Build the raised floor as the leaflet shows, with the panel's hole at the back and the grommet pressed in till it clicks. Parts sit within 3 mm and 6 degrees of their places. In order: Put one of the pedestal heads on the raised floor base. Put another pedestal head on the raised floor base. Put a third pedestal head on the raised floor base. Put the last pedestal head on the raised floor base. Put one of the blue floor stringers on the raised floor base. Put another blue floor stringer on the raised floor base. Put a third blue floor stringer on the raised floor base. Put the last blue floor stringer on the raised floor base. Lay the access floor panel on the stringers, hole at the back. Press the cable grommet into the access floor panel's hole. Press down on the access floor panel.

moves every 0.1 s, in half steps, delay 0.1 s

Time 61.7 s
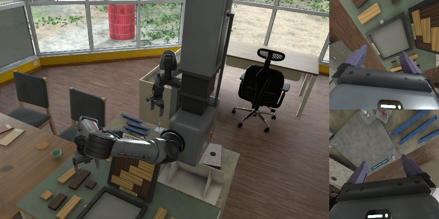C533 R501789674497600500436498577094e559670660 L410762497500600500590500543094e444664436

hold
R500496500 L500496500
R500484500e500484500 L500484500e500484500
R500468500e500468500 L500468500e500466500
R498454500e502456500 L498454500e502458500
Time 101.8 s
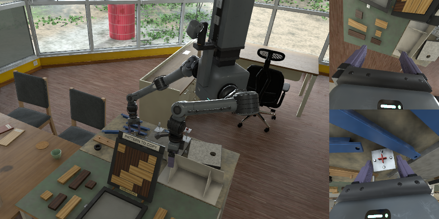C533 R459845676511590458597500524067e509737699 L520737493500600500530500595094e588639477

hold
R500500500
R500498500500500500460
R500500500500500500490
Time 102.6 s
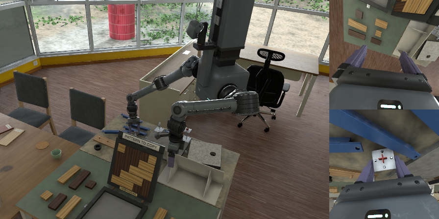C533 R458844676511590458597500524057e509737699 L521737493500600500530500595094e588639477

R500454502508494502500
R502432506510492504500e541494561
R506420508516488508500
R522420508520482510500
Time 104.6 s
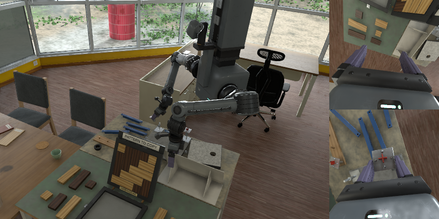C533 R499812691459588522559508581057e540704744 L520737493500600500530500595094e588639477

R520494506510492510500
R520494506510492510500
R518496508508492510500
R520498508510492510500
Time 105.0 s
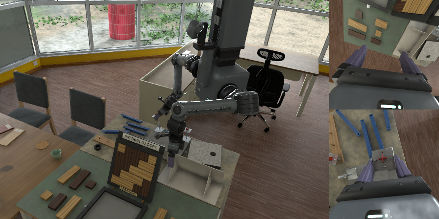C533 R504811692452584525553506585057e542707744 L520737493500600500530500595094e588639477

R518498508512492510500e538562485
R518502508510492510500e544554483
R516520508510494508500e536548483
R510534504508496506500
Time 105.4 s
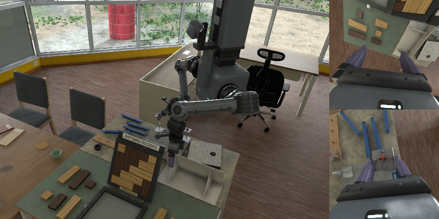C533 R509812694445579527547503588057e549718741 L521737493500600500530500595094e588639477

R504524500
R502508500500498502500
hold
hold
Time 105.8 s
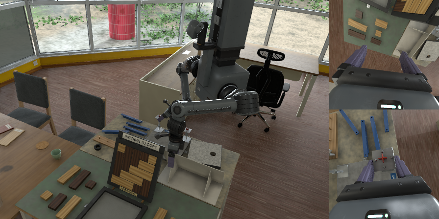C533 R510816694442577528546502589057e553723738 L520737493500600500530500595094e588639477

R500500500
R500504502
R498508502500502498500
R498508500
R498508500
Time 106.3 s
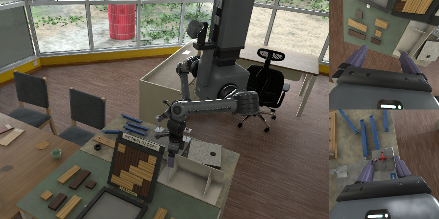C533 R510817694443577528546501589057e552723738 L521737493500600500530500595094e588639477

R500510500
R500510500
R500510500
R500510500
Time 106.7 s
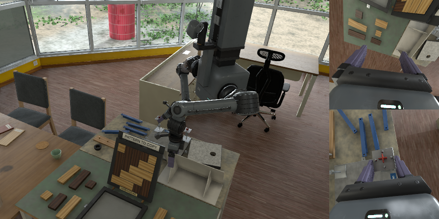C533 R510819694443577529546501589057e553724738 L520737493500600500530500595094e588639477

R500510500
R500510500
R500510500
R500510500
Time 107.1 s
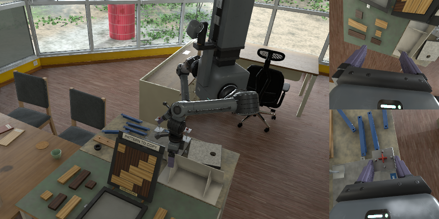C533 R510822694443577529546501589057e553725737 L520737493500600500530500595094e588639477

R500510500
R498510500
R498510500
R500508500
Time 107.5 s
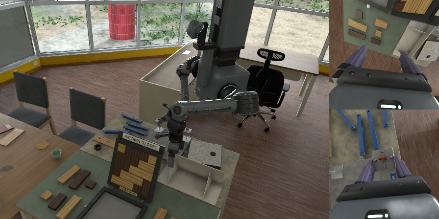C533 R510824694443577529546501589057e553726737 L520737493500600500530500595094e588639477

R500508500
R500510500
R500500500
hold
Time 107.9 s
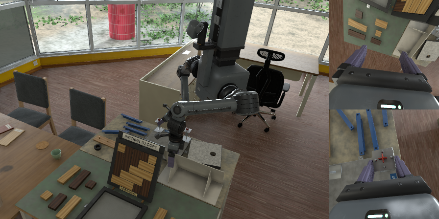C533 R510826694443577529546501589057e554727736 L520737494500600500530500595094e588639477

hold
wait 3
R500500500500500500515
hold
hold
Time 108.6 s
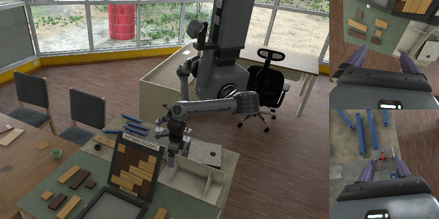C533 R510826694443577528546501589057e554727736 L520737493500600500530500595094e588639477

hold
hold
hold
R500492500500498500500
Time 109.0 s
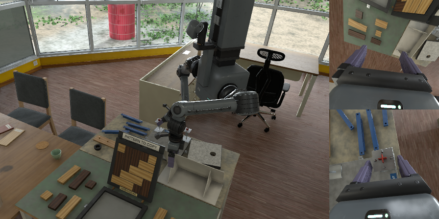C533 R510826694443577528546501589072e554727736 L520737493500600500530500595094e588639477

R500458500500492500500
R494428496500486500500
R474426478502476500500
R453442455502470498500
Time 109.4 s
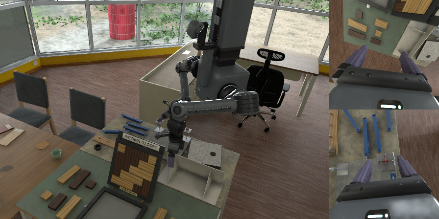C533 R509815693441577524539501592072e551721740 L520737494500600500530500595094e588639477

R433476439500468498500
R421506431500466500500
R419522427500466500500
R421528427498468498500
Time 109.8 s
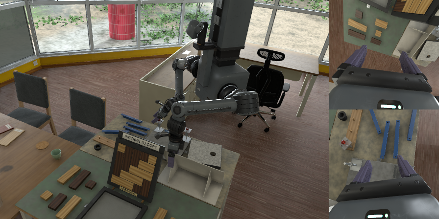C533 R493811679437577509514500599072e544716740 L520737494500600500530500595094e588639477

R419530429498470498500
R421528429500470498500
R421528427500468498500
R421530427498468498500
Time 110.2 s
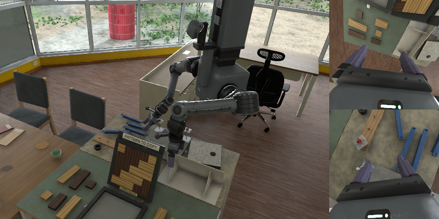C533 R476818663438578495491499600072e539723735 L520737493500600500530500595094e588639477

R421530429498468498500
R423528429500468498500
R423526429500470498500
R429524433500472498500
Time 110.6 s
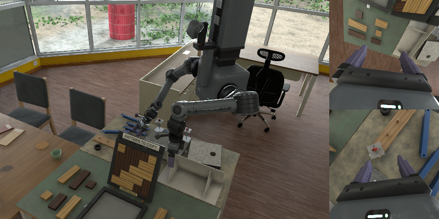C533 R460824649441578482470500595072e532732726 L520737494500600500530500595094e588639477

R443520447500476498500
R459516461500482498500
R480508482
R496502494
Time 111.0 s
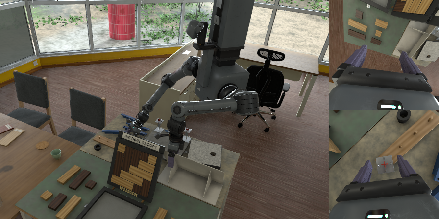C533 R446828636446579471452500588072e524738714 L520737493500600500530500595094e588639477

hold
hold
R500526502
R500552502498498500500
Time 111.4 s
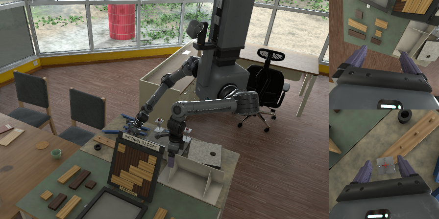C533 R446829636446579471452500588072e523739714 L520737494500600500530500595094e588639477

R504554498
R500544500
R500526500
hold
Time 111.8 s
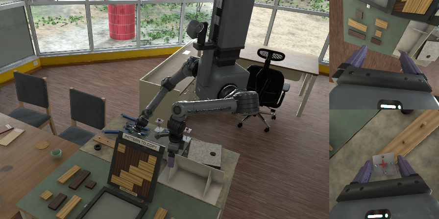C533 R446840636447579470451501587072e524743708 L520737493500600500530500595094e588639477

hold
R500500500500500500460
R500500500500500500460
R500500500500500500460
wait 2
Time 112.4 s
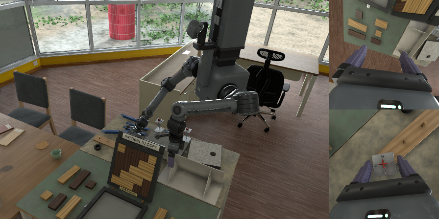C533 R446840636447579470451501587072e524743708 L520737493500600500530500595094e588639477

R500500500500500500460
R500500500500500500490
R500500500500500500490
R500494500500500500490
R500464500500498500500
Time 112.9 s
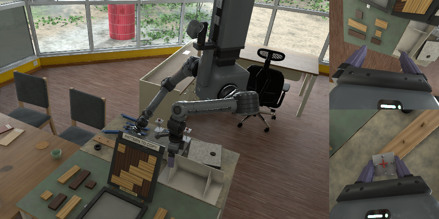C533 R446840636447579470451501587057e524743708 L520737493500600500530500595094e588639477

R502428500500494500500
R510408502500488500500
R524408500500480500500
R546430501500472500500
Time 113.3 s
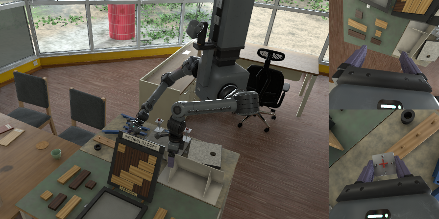C533 R448824636449579466445501584057e523737716 L520737493500600500530500595094e588639477

R562454503500466500500
R572474505500464500500
R574484503500464500500
R576492505500464500500
